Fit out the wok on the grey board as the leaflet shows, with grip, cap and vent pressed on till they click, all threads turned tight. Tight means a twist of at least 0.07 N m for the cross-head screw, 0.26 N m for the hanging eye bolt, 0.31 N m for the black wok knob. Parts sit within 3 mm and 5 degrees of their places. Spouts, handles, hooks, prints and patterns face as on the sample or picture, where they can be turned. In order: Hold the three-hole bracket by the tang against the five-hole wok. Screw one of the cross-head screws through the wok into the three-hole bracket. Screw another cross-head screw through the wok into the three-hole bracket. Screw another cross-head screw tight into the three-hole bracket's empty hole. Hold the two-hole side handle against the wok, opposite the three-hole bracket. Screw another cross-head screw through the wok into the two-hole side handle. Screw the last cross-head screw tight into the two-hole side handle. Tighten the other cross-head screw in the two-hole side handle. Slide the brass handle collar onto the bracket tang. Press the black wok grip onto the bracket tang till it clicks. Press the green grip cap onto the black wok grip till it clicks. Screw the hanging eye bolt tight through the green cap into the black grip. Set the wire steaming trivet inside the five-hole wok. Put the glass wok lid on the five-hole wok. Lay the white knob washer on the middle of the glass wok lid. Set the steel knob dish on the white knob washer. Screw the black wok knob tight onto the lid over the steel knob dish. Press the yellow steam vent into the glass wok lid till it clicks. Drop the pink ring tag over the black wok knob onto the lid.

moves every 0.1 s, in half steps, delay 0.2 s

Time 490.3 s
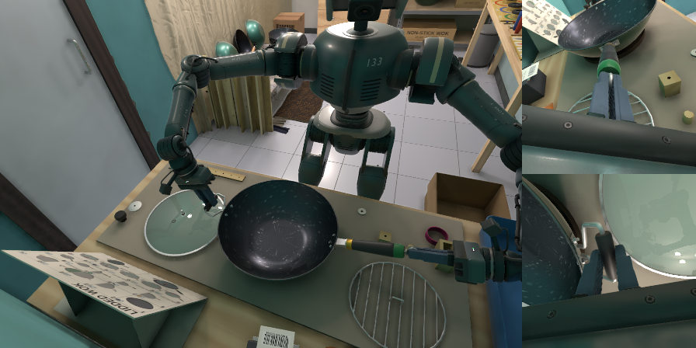C544 R445666387530594486414533538017e438595466 L568654330412528539547563562004e649627375

hold
hold
hold
L498504498500498498530
hold
hold
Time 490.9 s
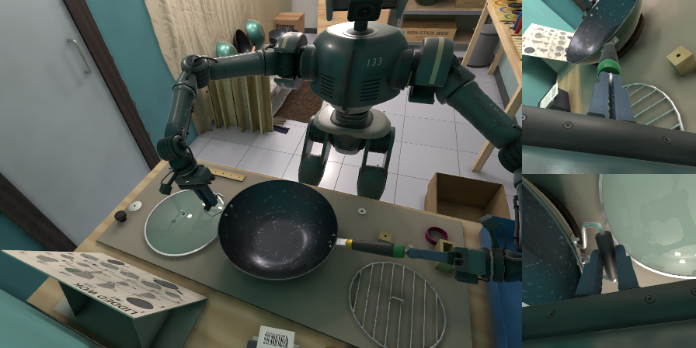C544 R445666387530594486414533538017e438595466 L568654330412527539543580541004e649629376

L500500498504498496500
L502500498525492489500
L502500498551484478500
L500500498572478468500
L500500498583474461500e501482494
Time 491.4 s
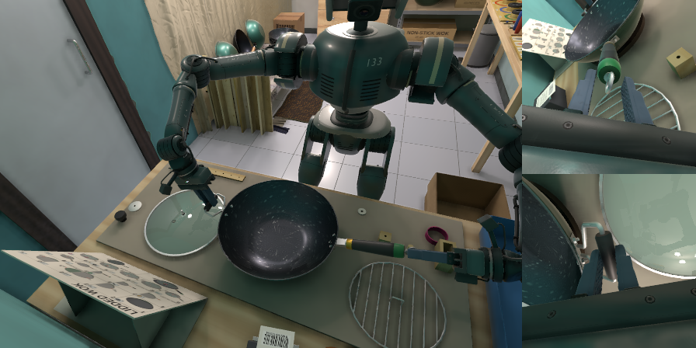C544 R445666387530594486414533538017e438595466 L568655330412528539545575548034e649628376

L500502500589472458500
L500500500591470458500
L500500500591470458500
L500500498591470458500
L500502498591470458500
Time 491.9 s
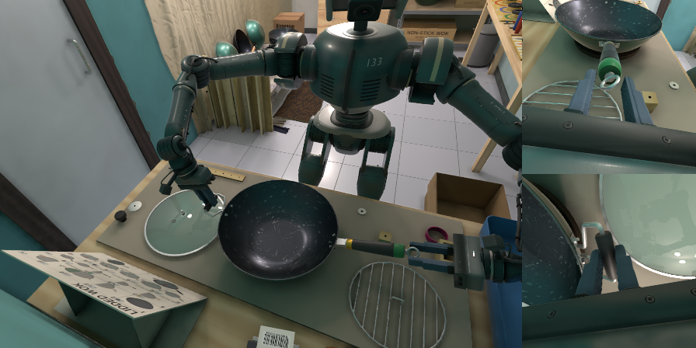C544 R445666387530594486414533538017e438595466 L568655330412528539542504591034e649625374

L500502500591472458500e497484494
L500502500591472458500
L500500498591470458500
L500500498591470458500
L500500500591472458500
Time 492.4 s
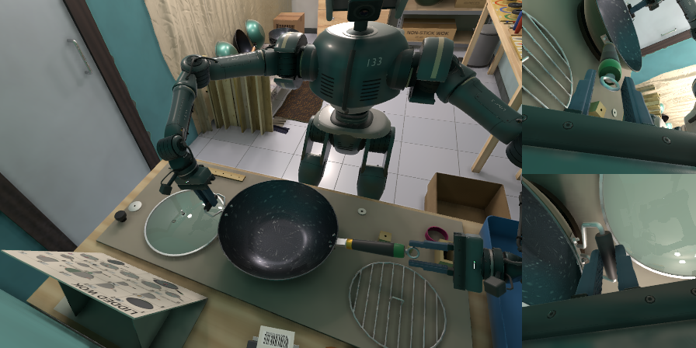C544 R445666387530594486414533538017e438595466 L568655330413527540506424564034e649621373

L500500500591472458500
L500500498589472458500e498480496
L500500498589470458500
L500500498591470458500
L500502500591472458500
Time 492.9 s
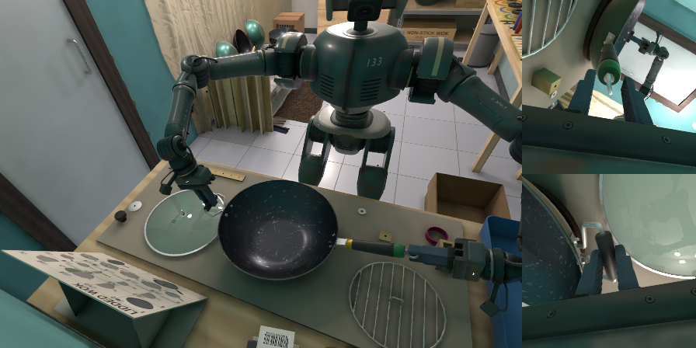C544 R445666387530594486414533538017e438595466 L568655330412527540464408483034e649618372

L500502498591472458500
L500500498591472458500
L500500500591470458500e499482494
L498500500591470458500
L500502498591472458500
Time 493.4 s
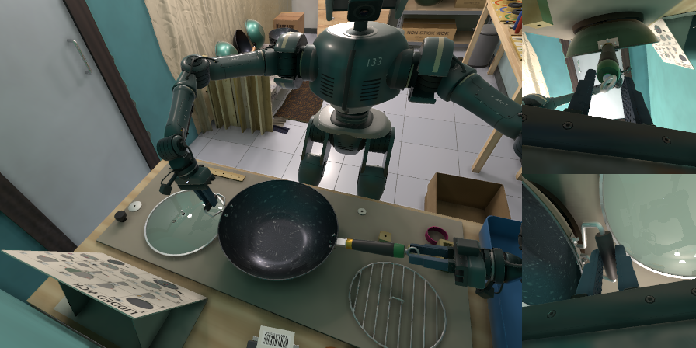C544 R445666387530594486414533538017e438595466 L568655330412526540454471416034e648615372

L500502498591472458500
L500500500591472458500
L500500500591470458500
L500502498589472458500e491480495
L500502498579476463500
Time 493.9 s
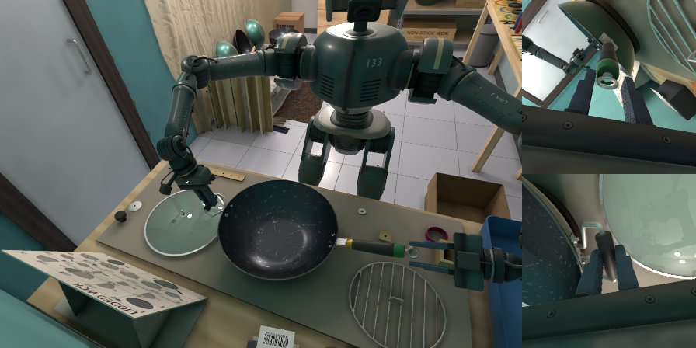C544 R445666387530594486414533538017e438595466 L568655330412527539483558421034e648611371

L498500500564480471500
L500502500538488484500
hold
hold
hold
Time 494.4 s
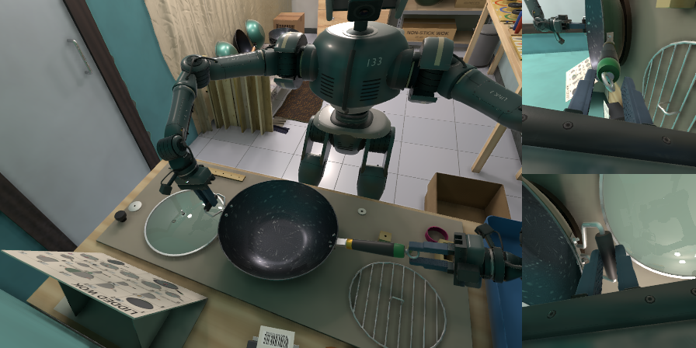C544 R445666387530594486414533538017e438595466 L568655330412527539516594471034e646607370

L500500500500500500466
hold
hold
hold
L498502498
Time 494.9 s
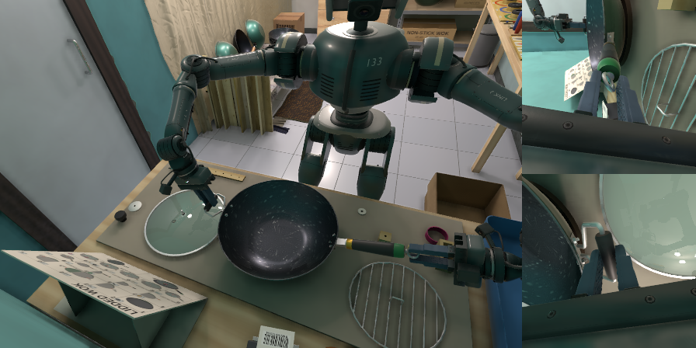C544 R445666387530594486414533538017e438595466 L568655330412527539516594472019e646607370

hold
hold
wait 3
L500502500485504506500
L500502500462512518500
L498502500436520529500
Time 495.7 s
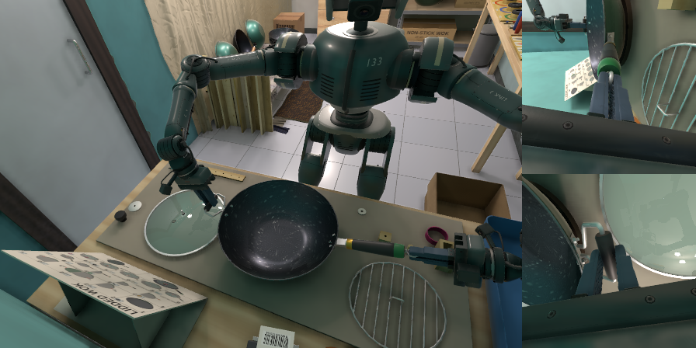C544 R445666387530594486414533538017e438595466 L568655330412527539516594471004e646608370

L498502500419526537500
L498502500409528542500
L498504500404528543500
L498504500404530543500e502510502
L498504500404530543500
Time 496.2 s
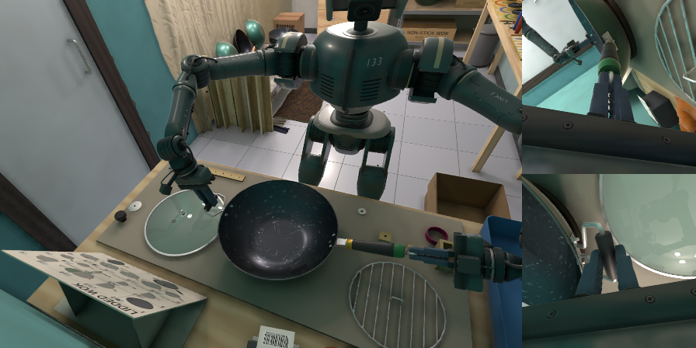C544 R445666387530594486414533538017e438595466 L568654330412526539484562423004e647611371

L498504500404528543500
L498504498404528543500
L498504498404530543500
L498504498404530543500
L498504498404528543500
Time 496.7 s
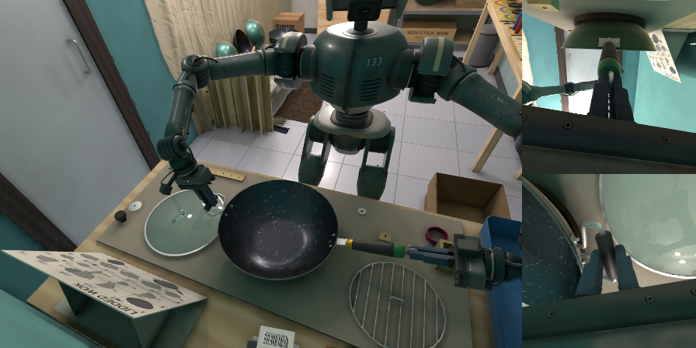C544 R445666387530594486414533538017e438595466 L568654330412526540453471416004e648614371

L498504498404528543500e502510500
L496504498404530543500
L496504498404528543500
L496504500404528543500
L496504500404530543500
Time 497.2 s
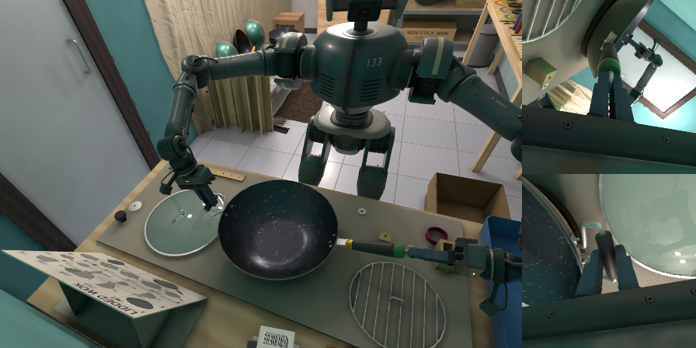C544 R445666387530594486414533538017e438595466 L568654330413527541465407487004e649618372

L496504500404530543500
L496504500404530545500
L496502500404530543500e502510504
L496502500404530543500
L496502500404530543500
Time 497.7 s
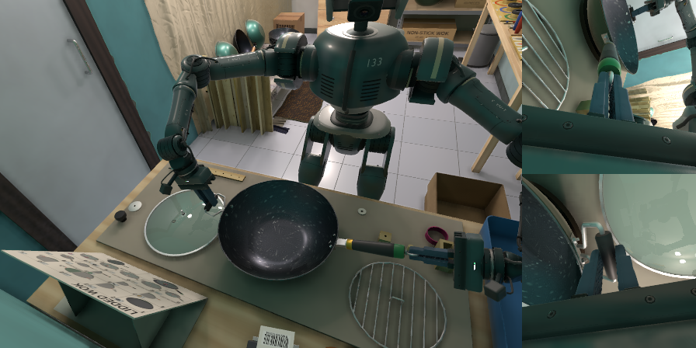C544 R445666387530594486414533538017e438595466 L569655330413528540510429570004e649622374

L496502500406530543500
L496502500406530543500e500510504
L496502500404530543500
L496502502411528540500
L496502502423524535500
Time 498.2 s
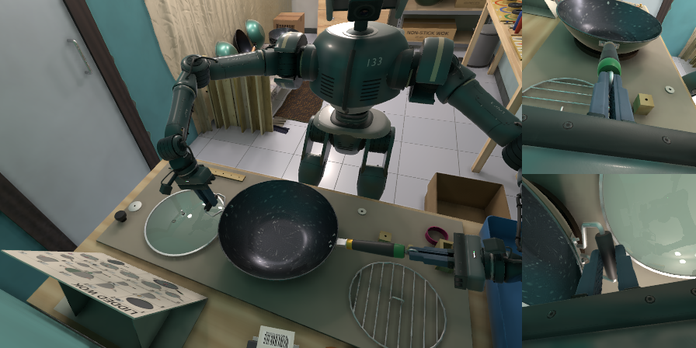C544 R445666387530594486414533538017e438595466 L569655330412528539544516588004e649626375

L496502500447518524500
L496502500475508511500
hold
hold
hold
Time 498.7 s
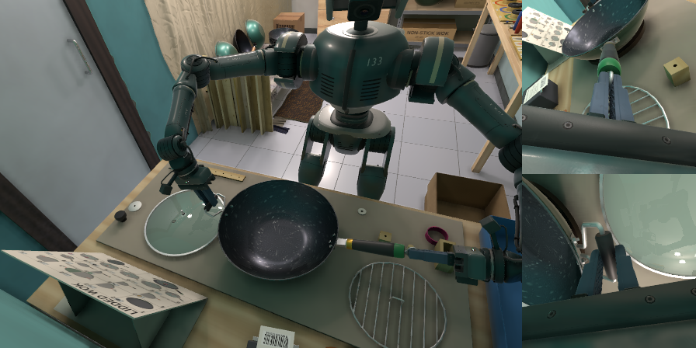C544 R445666387530594486414533538017e438595466 L569655330412528539546571554004e649628376

L496502502500500498530
L496502500
hold
L502500498
hold
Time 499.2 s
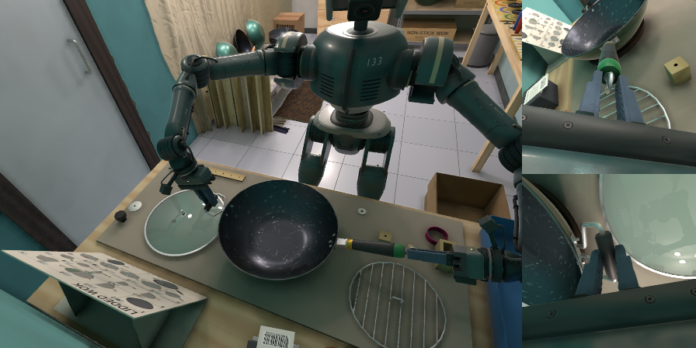C544 R445666387530594486414533538017e438595466 L568655330412528539546571553023e649628376

hold
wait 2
L500500500515496494500
L500500500538488482500
L500500498564480471500
L500502498583474463500e501484494
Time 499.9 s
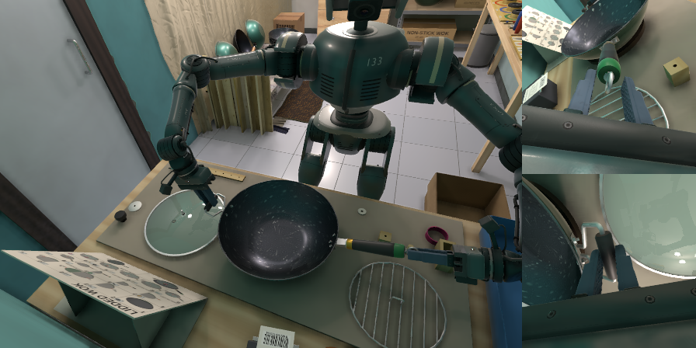C544 R445666387530594486414533538017e438595466 L568655330412528539547568557034e649628376

L498502500591470458500
L500500498594468457500
L500500500596470457500
L500502500596470457500
L498500500596470457500
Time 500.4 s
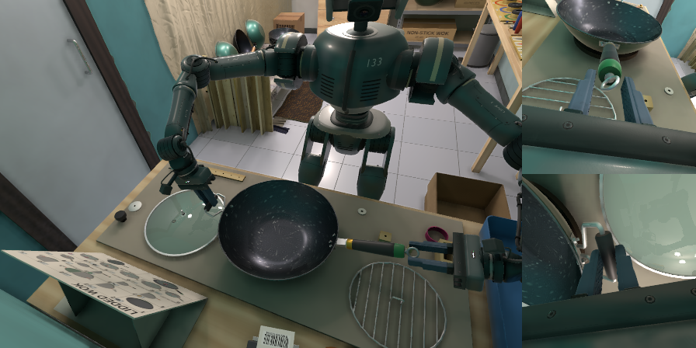C544 R445666387530594486414533538017e438595466 L568655330412528539539495592034e649624374

L500500498596470455500e497482494
L500500498596470455500
L500500498596468457500
L500502500596468457500
L500500500596470457500
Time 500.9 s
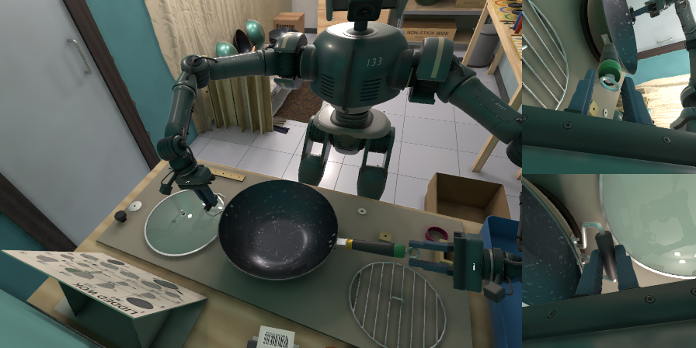C544 R445666387530594486414533538017e438595466 L568655330413527540499416554034e649621373

L500500498596470457500e497482494
L500502498594470457500
L500500498594470457500
L500500500596470455500
L500502500596470455500
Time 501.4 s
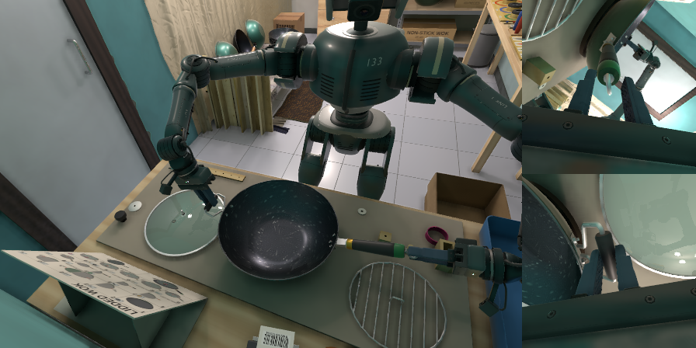C544 R445666387530594486414533538017e438595466 L568655330412526540459415467034e649617372

L500502498596470457500
L500500498596470457500
L500500500596470457500e495478493
L500502500596470457500
L498500498596470457500
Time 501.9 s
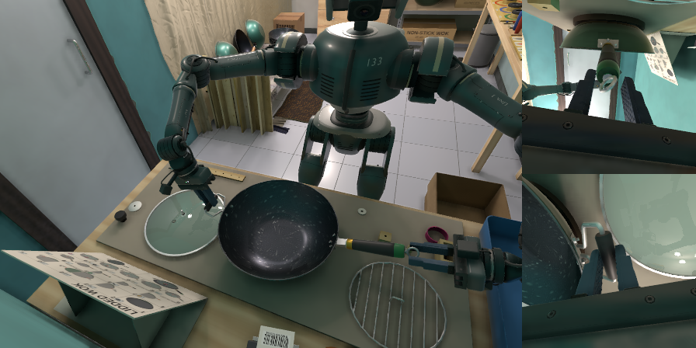C544 R445666387530594486414533538017e438595466 L568655330412526539458493410034e648614371

L498502498596470457500
L500500500594470457500
L500502500587472460500
L500500498577476465500
L500502498553484476500
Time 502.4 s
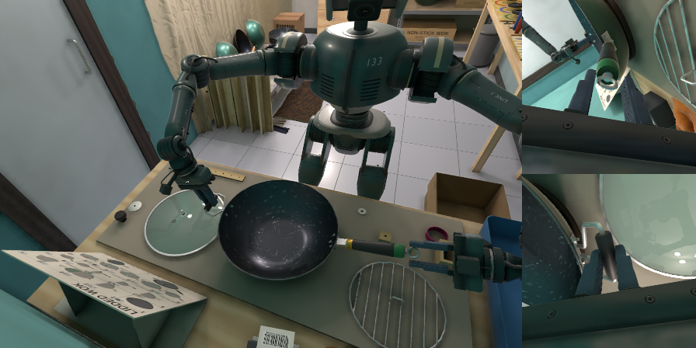C544 R445666387530594486414533538017e438595466 L568655330412527539495577436034e647609370

L500500500525492489500
L500502500
hold
hold
L500500500500500500466
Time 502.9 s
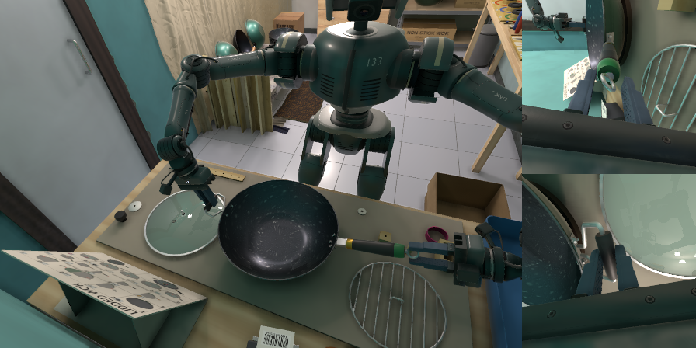C544 R445666387530594486414533538017e438595466 L568655330412527539517595472034e647608370

hold
hold
hold
L500502498
hold
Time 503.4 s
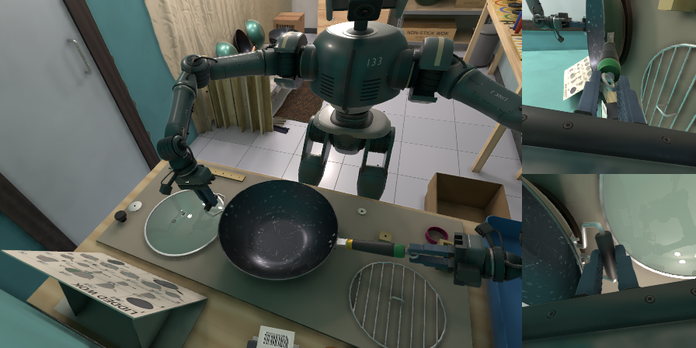C544 R445666387530594486414533538017e438595466 L568655330412527538517595472021e647608370

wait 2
L500502498485504506500
L500502498460512517500
L500502498436520529500e500504500
L500502498417526537500
L500502500409530542500
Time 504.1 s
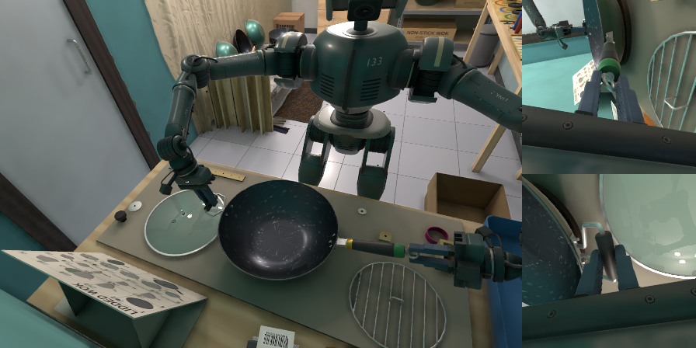C544 R445666387530594486414533538017e438595466 L568655330412527539507588454020e647609370

L500504500404530543500
L498502500404530543500
L498502498404530543500
L498504498404530543500
L500504500404530543500
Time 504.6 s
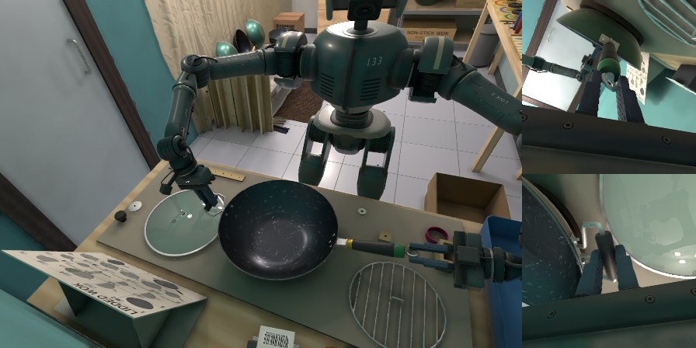C544 R445666387530594486414533538017e438594466 L568654330412526539465519408020e648612371

L498504500404530543500
L498504500404530543500e502508502
L498504500404530543500
L498504498404530543500
L498504498404530543500
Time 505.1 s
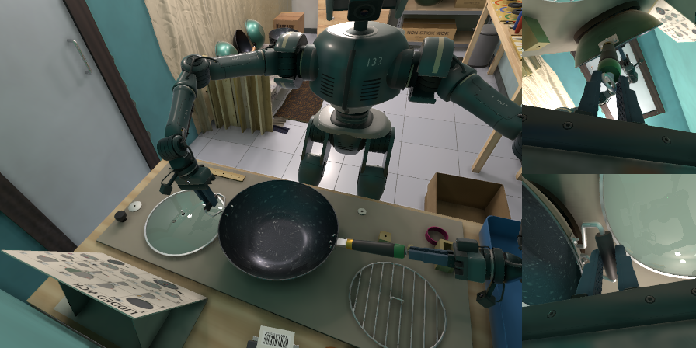C544 R445666387530594486414533538017e438595466 L568654330412526540454430445020e648616372

L498504500404528543500
L498502500404528543500
L498502498402530543500
L496502498402530543500e500508502
L498504500404530543500
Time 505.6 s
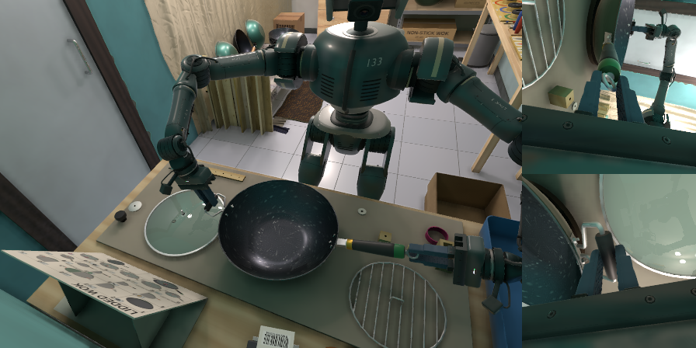C544 R445666387530594486414533538017e438595466 L568655330412527540486406532020e649620373

L496502500404530543500
L496502500404530543500
L496502500404530545500
L496502500404530545500
L496502500404530543500e502508504
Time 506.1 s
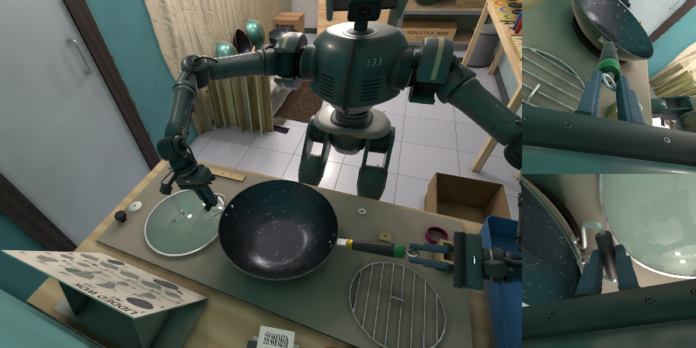C544 R445666387530594486414533538017e438595466 L568655330413528540531469590020e649624374

L496502500404530545500
L496502500411528542500
L496502500425524536500
L496502502449516524500
L498502502475508511500
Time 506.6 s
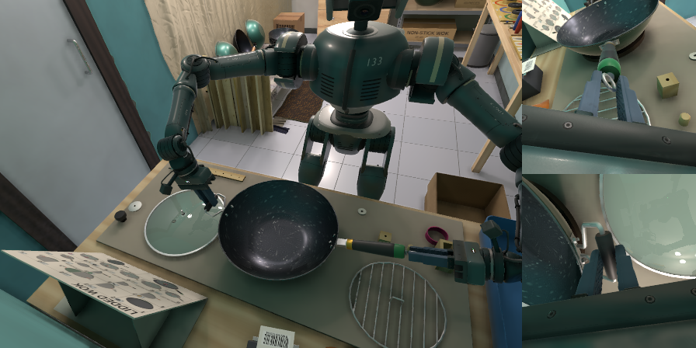C544 R445666387530594486414533538017e438595466 L568655330412528539548558566020e649627375

hold
hold
L498502500502500500512
hold
L500500498
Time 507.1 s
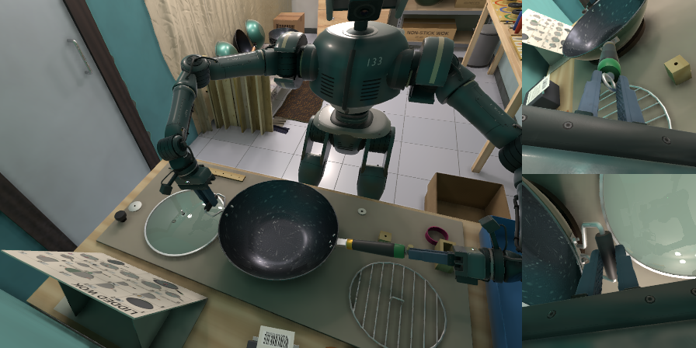C544 R445666387530594486414533538017e438595466 L568655330412528539546572552022e649628376

L500500498504498496500
L500500498526492487500
L500500498551484476500
L500500500574476466500
L500500500589470460500e505482495
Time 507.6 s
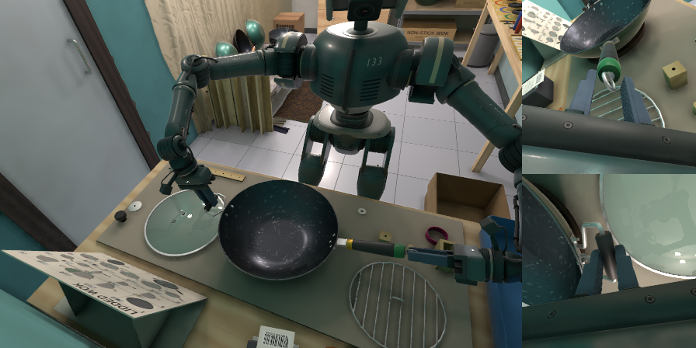C544 R445666387530594486414533538017e438595466 L568655330412528539548561563032e649628375

L500500500596470457500
L500500498596470455500
L500502498598470455500
L500502500596468457500
L500500500596468457500
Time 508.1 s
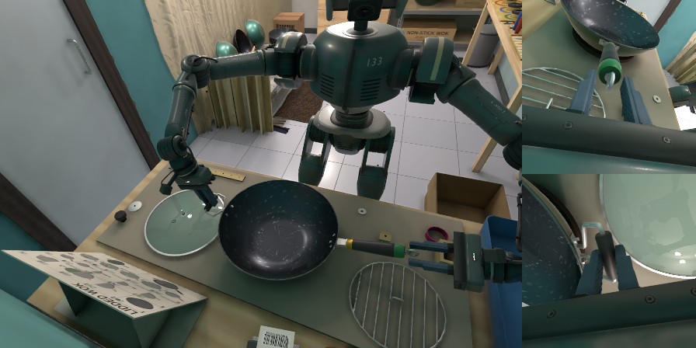C544 R445666387530594486414533538017e438595466 L568655330413528540534476591032e649624374

L500500498596470455500e498482496
L500500498598470455500
L500500500598468455500
L500502500596468455500
L500500498596470457500
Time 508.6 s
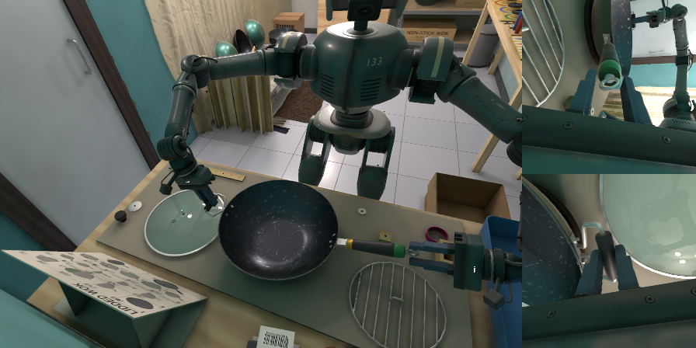C544 R445666387530594486414533538017e438595466 L568655330413527540489408538032e649621373

L500500498596470457500e497482494
L500500498598470455500
L500500498596468455500
L500502500596468455500
L500502500596470457500
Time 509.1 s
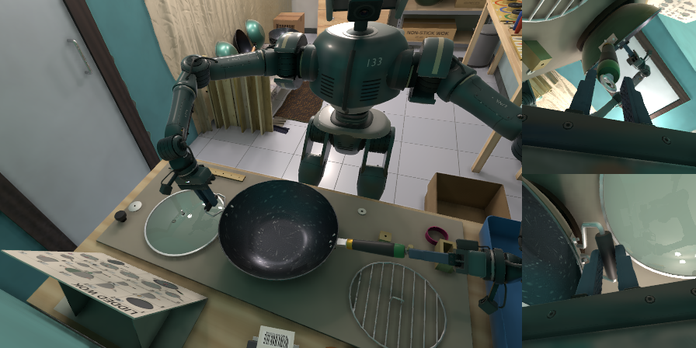C544 R445666387530594486414533538017e438595466 L568655330412527540455427449032e648617372

L500502500595470459500
L498500498583474461500e495482495
L500500498566480470500
L498500500538488482500
L500502500515496494500
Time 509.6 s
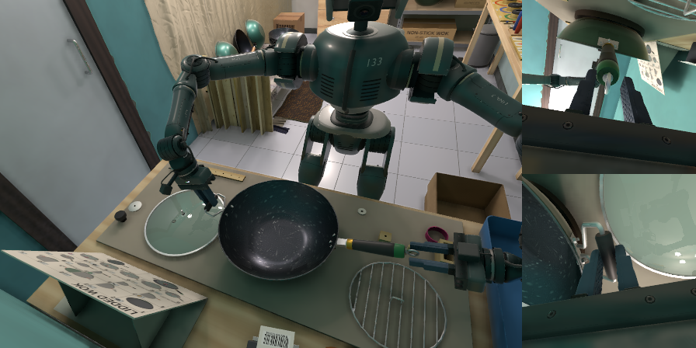C544 R445666387530594486414533538017e438595466 L568655330412527539461507408032e648614371

hold
L500500498500500500500
hold
L500500500500500500468
hold
hold
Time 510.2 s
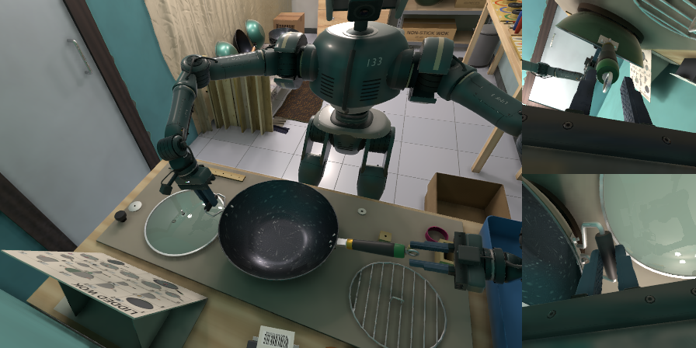C544 R445666387530594486414533538017e438595466 L568655330412527539465520408032e648613371

hold
hold
hold
hold
hold
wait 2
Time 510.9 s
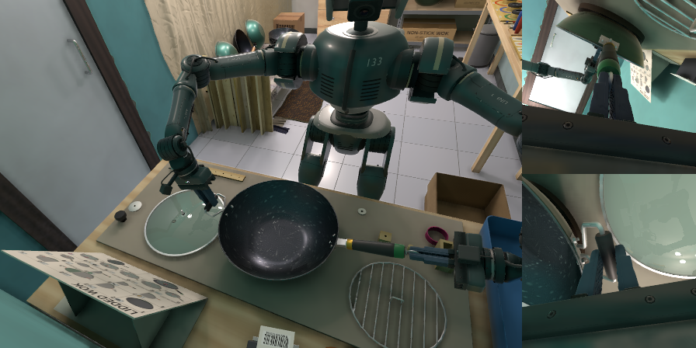C544 R445666387530594486414533538017e438595466 L568655330412526539465520408004e648612371

L498502498496500502500
L498502498475506511500
L498502498451514522500
L498502498430522532500
L498502498417526537500
L498502500413526540500
L500504500413528540500e502508502
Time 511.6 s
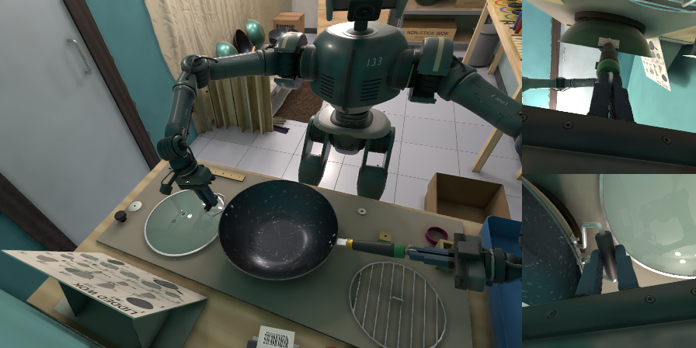C544 R445666387530594486414533538017e438595466 L568655330412526540456485412004e648614371

L498502500411528540500
L498502500411528540500
L498504500411528542500
L498504500411528542500
L498502500409528540500
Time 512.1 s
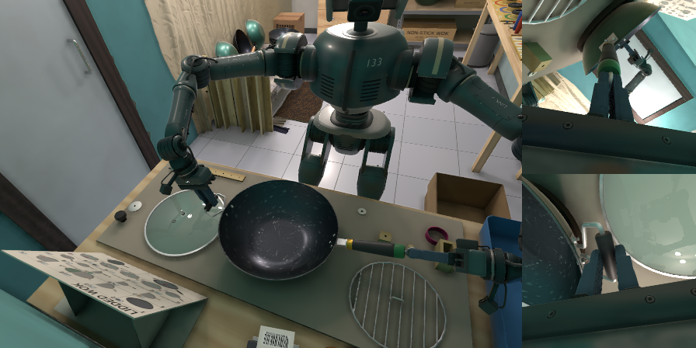C544 R445666387530594486414533538017e438595466 L568654330412527540459415467004e649617372

L498502500411528540500
L498504500411528540500e502508504
L498504500411528542500
L498504500411528542500
L498504500411528540500
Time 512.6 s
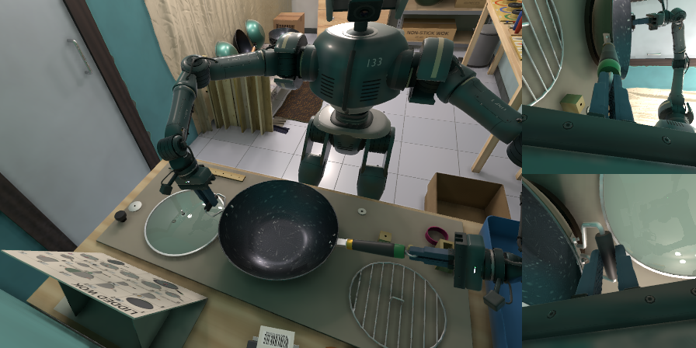C544 R445666387530594486414533538017e438595466 L569654330413527540496413550004e649621373

L498504500411528540500
L498504500411528540500
L498504500411528540500e502508502
L498504500411528540500
L496504500411528540500
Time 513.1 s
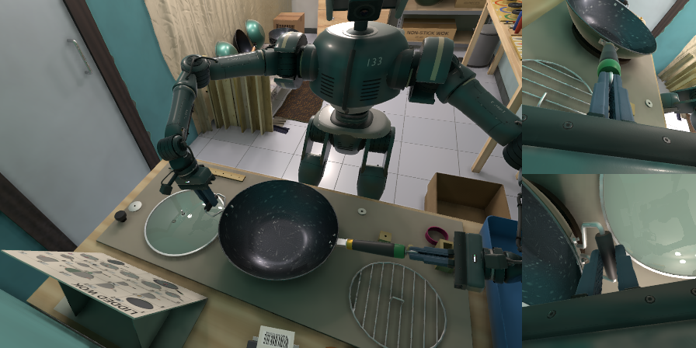C544 R445666387530594486414533538017e438595466 L569655330412528540536483592004e649625374

L496504498413528540500
L496504500421524535500
L498504500436520527500
L498504500464512516500
hold
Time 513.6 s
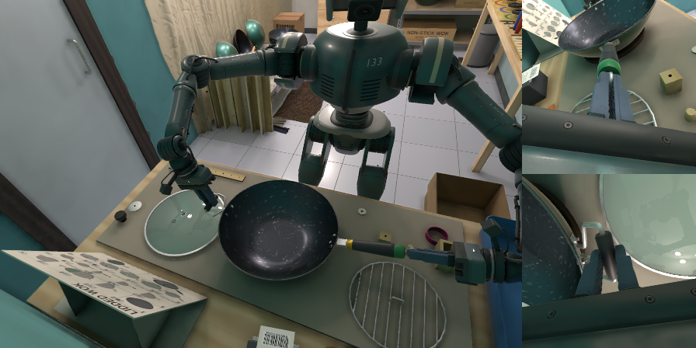C544 R445666387530594486414533538017e438595466 L569655330412528539547563561004e649628375

L498504500498500500500
hold
L496504500500500498528
hold
hold
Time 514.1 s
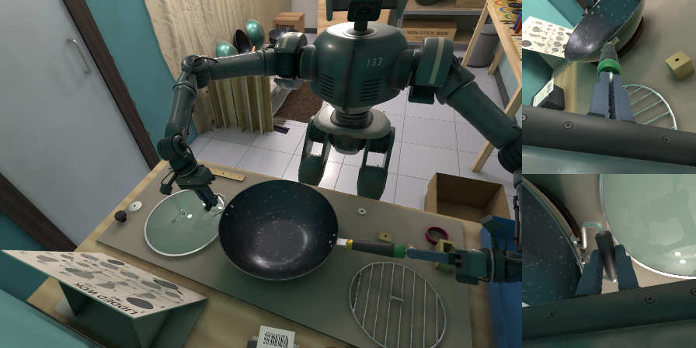C544 R445666387530594486414533538017e438595466 L569655330412527539545576547004e649629376

L500498498
hold
hold
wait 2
L500502500504498498500
L500502500525490489500
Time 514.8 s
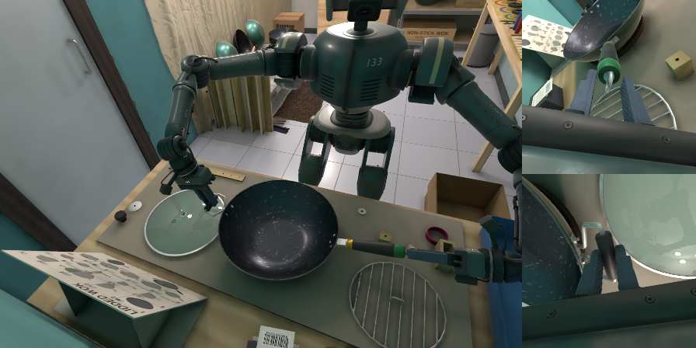C544 R445666387530594486414533538017e438595466 L568655330412528539545576547032e649629375

L500502500553484476500
L500500498574476466500e499484492
L500500498587472460500
L500500500594470457500
L500500500598470457500
